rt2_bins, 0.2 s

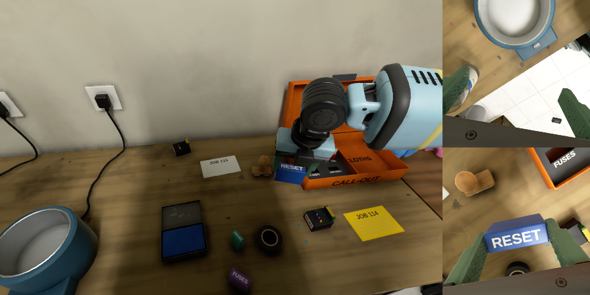R 499 -239 929, 16 -5 -99, -35 -94 -1, 70. L 340 380 1051, 0 0 -100, -76 -65 0, 110. Base. Head -9 43. Camera 197 -12 1313, 72 -11 -68, -15 -99 0

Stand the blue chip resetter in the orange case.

0 145 106 130 128 128 142 98 128 128 128 128 128 128 0 128 128 128 128 128
